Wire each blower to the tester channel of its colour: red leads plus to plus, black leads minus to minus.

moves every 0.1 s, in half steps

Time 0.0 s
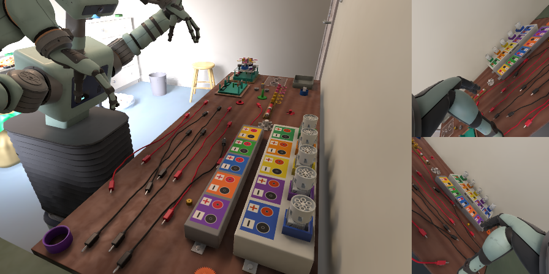C531 R439550374500600500595500467081t513490603i518589604m503590605e358537347 L479535476500600500405500532081t513510603i518411604m503410605e464517553

R498498501 L499498502
Rm500499500
Ri498500500m500484499
R497496503i496500500m500463488
Ri496500500m501452468
Ri497500500m502463463
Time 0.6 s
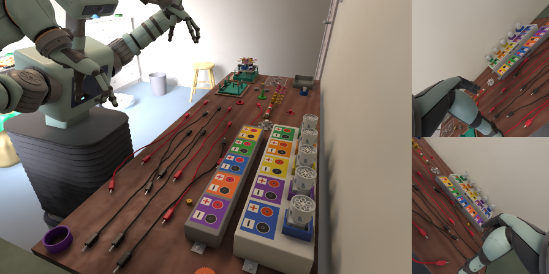C531 R439550374500600500595500467065t513490603i514589604m504546586e358537347 L479535476500600500405500532081t513510603i518411604m503410605e464517553

Rm501483472
hold
Rm500498494
Rm500500496
Lm500501500
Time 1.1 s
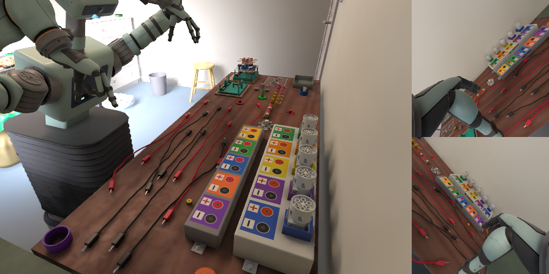C531 R439550374500600500595500467061t513489603i513589604m505536564e358537347 L479535476500600500405500532081t513510603i518411604m503410605e464517553

Li498500500m500516499
Li497500500m500537488
Li496500500m501548468
Li497500500m502537463
Li498500500m501517472
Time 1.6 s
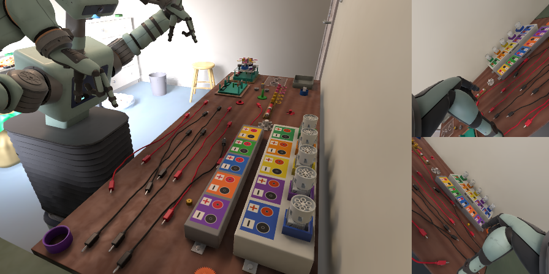C531 R439550374500600500595500467061t513489603i513589604m505537563e358537347 L479535476500600500405500532062t513510603i514411604m505462573e464517553

hold
Lm500502494
Lm500500496
R496488501e500494500 L495488504e492486502
R492470502499500498500e495474504 L493468504499500498500e476456509
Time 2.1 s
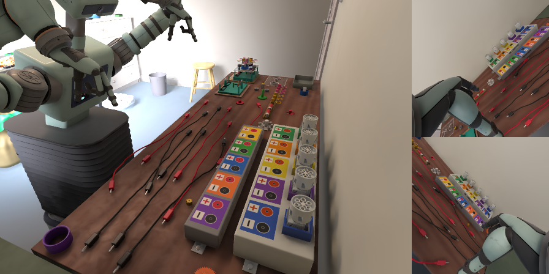C531 R439549374500600500595500467061t513489603i513589604m505537563e358536348 L479533476500600500405500532061t513511603i513411604m505463563e463515554

R490452503e495458504 L491450505e468436512
R490444503499500498500e501454502 L491444505e469432509
R497450503e506456500 L497450503e475438505
R504462501e507458502 L504462501e482446503
R508476500e501460502 L508478498e488456501
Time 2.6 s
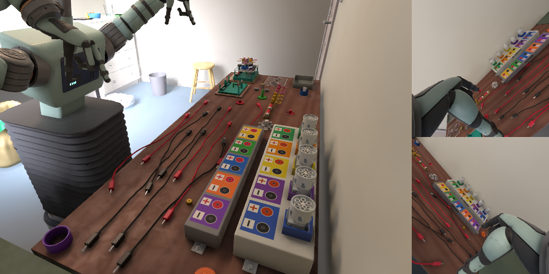C531 R438536374501600500595499467061t513489603i513589604m505537563e356523349 L478520476501600500405501532061t513511603i513411604m505463563e454497556

R506494500501500502500e502478501 L508496498e496478499
Re506496500
R500500500 L501500502
L499494502500500500500
hold
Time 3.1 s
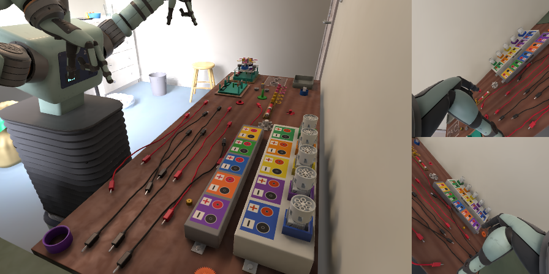C531 R439537374500600500595500467061t513489603i513589604m505537563e355520349 L480521476500600500405500532061t513511603i513411604m505463563e453494556

R495494506498500501500t500502501i500498501 L495496504t500498501i500502501
R503510516492500502500t500507501i500493501 L505514515506500498500t500493501i500507501
R513528530485502505500t500512501i500489501 L514538527513500496500t500488501i500511501
R522544539479502506500t500512501i500488501 L520560538521502492500t500488501i500511501
R524554547476502509500i500492499 L524574547524502491500i500513500
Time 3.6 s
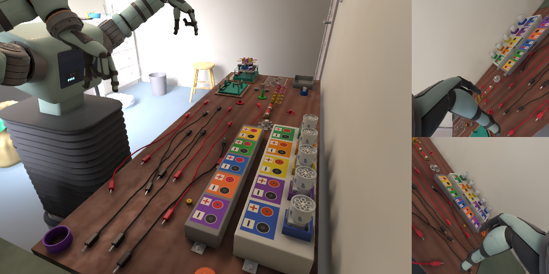C531 R442545380495599488594500466042t513501606i513576606m505537563e365523348 L483531482505599512406500533043t513499606i513423605m505463563e454497559

R524560551474502510500t500506499i500492499 L525578549526502490500t500494499i500512500
R523562549471502509500t500503498i500490499 L522580548528500488500t500497498i500511500
R520564546471502509500t500507499i500488500 L519584544528500488500t500493499i500512500
R519568544471500509500t500510500i500488500 L520586540528502490500t500490500i500511500
R518572540471500509500t500511500i500490500 L520586538528502490500t500489500i500505500
